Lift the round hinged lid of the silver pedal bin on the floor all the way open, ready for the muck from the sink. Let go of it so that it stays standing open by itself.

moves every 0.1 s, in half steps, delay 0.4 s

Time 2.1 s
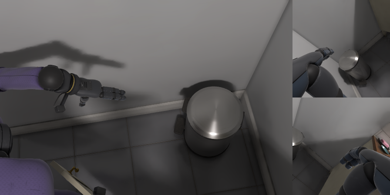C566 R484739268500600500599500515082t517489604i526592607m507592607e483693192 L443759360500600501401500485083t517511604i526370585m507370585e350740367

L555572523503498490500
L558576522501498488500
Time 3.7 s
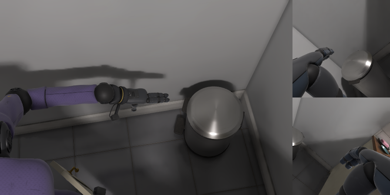C566 R484739268500600500599500515082t517489604i526592607m507592607e483693192 L480808376523597505405524481083t517511604i526370585m507370585e375760360

R498494496e506508499 L498494499e501508506
Re509514501 Le499514509
Re510516503 Le499518509
R498494499e511516505 L500492500500500497500e500518510
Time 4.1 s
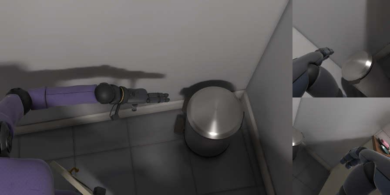C566 R484739268500600500599500515082t517489604i526592607m507592607e483693192 L480808376523597505405524481083t517511604i526370585m507370585e375760360

Re514518505 Le499520512
Re515522506 Le499524514
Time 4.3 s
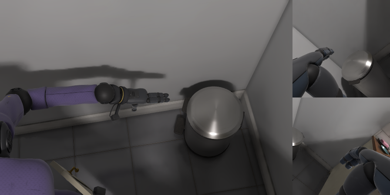C566 R484739268500600501599499515082t517489604i526592607m507592607e483693192 L480808376523597505405524481083t517511604i526370585m507370585e375760361

Re515524506 L499494502e501524516
Re517524507 Le502524514
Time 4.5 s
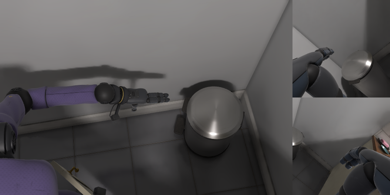C566 R484739268500600500599500515082t517489604i526592607m507592607e484695192 L480808376523597505405524481083t517511604i526370585m507370585e374762362

R498494499e514524508 Le502524514
Re516524509 Le502524514
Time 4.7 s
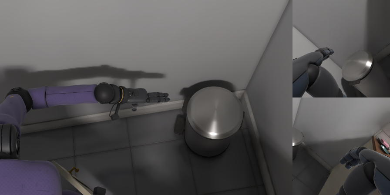C566 R484739268500600500599500515082t517489604i526592607m507592607e486697193 L480808376524597505405524481083t517511604i526370585m507370585e374764363

Re516524509 Le502522514
R498498499e514524508 L498496499e503522512
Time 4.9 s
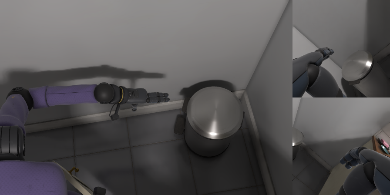C566 R484739268500600501599500515082t517489604i526592607m507592607e487699193 L480808376524597505405524481083t517511604i526370585m507370585e373767364

Re514522508 Le505520511
Re512520507 L497496500e506518509
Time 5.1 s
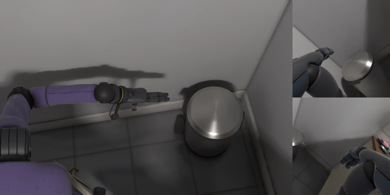C566 R484739268500600501599500515082t517489604i526592607m507592607e489701194 L481808376524597505405525481083t517511604i526370585m507370585e373770366

Re511518505 L497498500e504514508
R500498497e509516504 Le505512506
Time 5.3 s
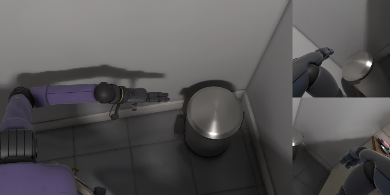C566 R484739268500600501599500515082t517489604i526592607m507592607e490704195 L481808376524597505405525481083t517511604i526370585m507370585e373772367

R500500497e506512502
Re504510501 L498498499
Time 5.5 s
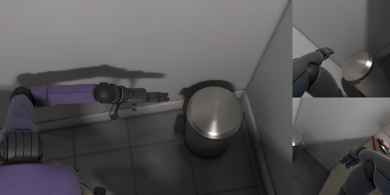C566 R484739268500600501599500515082t517489604i526592607m507592607e492706196 L481808376524597505405525481083t517511604i526370585m507370585e373774368

hold
hold
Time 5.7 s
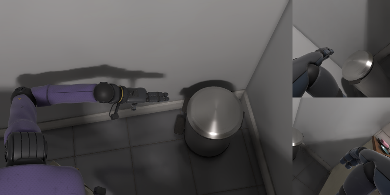C566 R484739268500600501599500515082t517489604i526592607m507592607e493708197 L480808376524597505405524481083t517511604i526370585m507370585e373776369

E500514
hold
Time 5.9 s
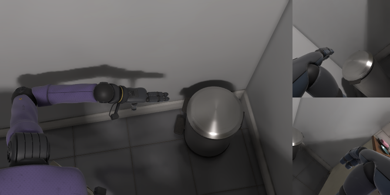C566 R484739268500600500599500515082t517489604i526592607m507592607e493709198 L480808376524597505405525481083t517511604i526370585m507370585e373777369

hold
hold
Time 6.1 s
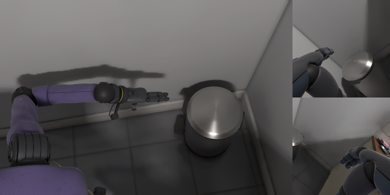C566 R484739268500600501599500515082t517489604i526592607m507592607e493709198 L480808376524597505405525481083t517511604i526370585m507370585e373777369

hold
hold
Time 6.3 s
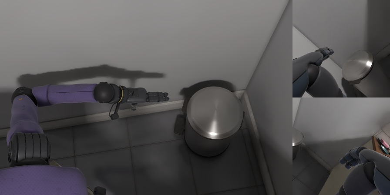C566 R484739268500600500599500515082t517489604i526592607m507592607e493709198 L480808376524597505405525481083t517511604i526370585m507370585e373777369

L498500499
L500516503500498500500
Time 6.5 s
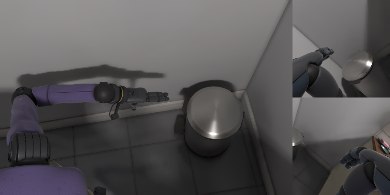C566 R484739268500600500599500515082t517489604i526592607m507592607e494709198 L480808376524597505405525481083t517511604i526370585m507370585e373777369

L503536510
L506562519
L510580524502498501500
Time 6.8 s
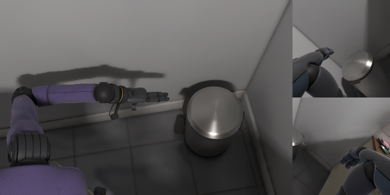C566 R484739268500600500599500515082t517489604i526592607m507592607e494709198 L480808376524597505405525481083t517511604i526370585m507370585e373777369

L512592528502496501500
L513594529500496500500
